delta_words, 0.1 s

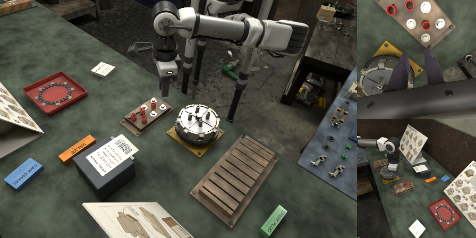R -12 486 561, 1 100 0, -27 0 96, 25. Base. Camera 610, 5 74 67, 100 -7 0

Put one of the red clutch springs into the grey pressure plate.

R left 25 down 37 away 16 cw 8 B500500500
